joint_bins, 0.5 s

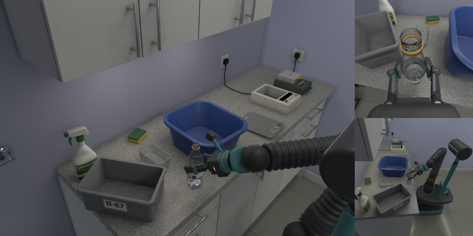R joints -52 -27 120 -50 47 62, 398 228 120, 84 19 -51, 22 -98 0, 49. Torso joints 147. Camera -82 766 760, 61 -59 -53, -70 -72 0

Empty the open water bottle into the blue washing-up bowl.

127 128 126 125 130 130 120 128
